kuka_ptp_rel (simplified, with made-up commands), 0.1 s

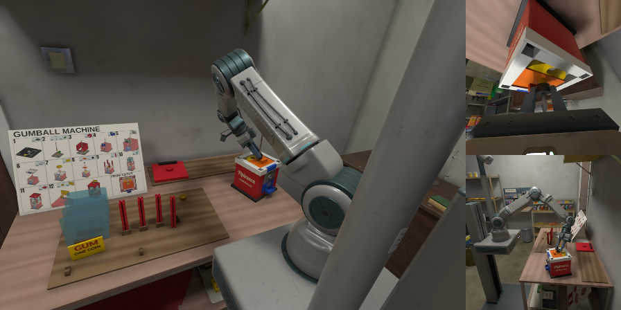R joints -21 55 -38 86 -8 65 119, 564 -153 183, -36 -57 -74, 84 -54 1, 28. Torso joints 597. Base. Camera -167 377 615, 78 -43 -45, -44 -89 9

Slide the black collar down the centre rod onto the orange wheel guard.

PTP_REL {A1 -0.04, A2 0.04, A3 -0.05, A4 -0.03, A5 0.03, A6 0.01, A7 0.04}
GRIP(50.3)
